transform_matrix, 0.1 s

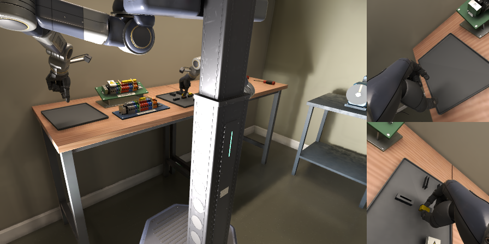R 444 -315 863, 4 0 -100, 100 -8 4, 0, tips 15 36 124, 16 59 125, 6 44 71, -10 40 63, -21 40 57. L 445 357 948, 1 0 -100, -100 0 -1, 28, tips 15 -17 125, 15 -77 125, 6 -43 74, -10 -40 66, -21 -39 59. Base. Camera -579 570 1235, 70 -60 -39, -65 -76 3
right matrix: 0.078 0.996 0.037 0.444 0.997 -0.078 -0.005 -0.315 -0.002 0.038 -0.999 0.863; gripper: 0.000; thumb: 0.015 0.036 0.124; index: 0.016 0.059 0.125; middle: 0.006 0.044 0.071; ring: -0.010 0.040 0.063; little: -0.021 0.040 0.057
left matrix: 0.002 -1.000 0.006 0.445 -1.000 -0.002 0.003 0.357 -0.003 -0.006 -1.000 0.948; gripper: 0.028; thumb: 0.015 -0.017 0.125; index: 0.015 -0.077 0.125; middle: 0.006 -0.043 0.074; ring: -0.010 -0.040 0.066; little: -0.021 -0.039 0.059
base: 0.000 0.000 0.000

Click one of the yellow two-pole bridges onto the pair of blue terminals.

right matrix: 0.078 0.996 0.037 0.444 0.997 -0.078 -0.003 -0.315 -0.001 0.037 -0.999 0.898; gripper: 0.001; thumb: 0.016 0.045 0.121; index: 0.017 0.052 0.122; middle: 0.006 0.044 0.069; ring: -0.010 0.040 0.061; little: -0.020 0.040 0.056
left matrix: 0.002 -1.000 0.006 0.445 -1.000 -0.002 0.002 0.357 -0.002 -0.006 -1.000 0.948; thumb: 0.015 -0.016 0.124; little: -0.021 -0.040 0.059
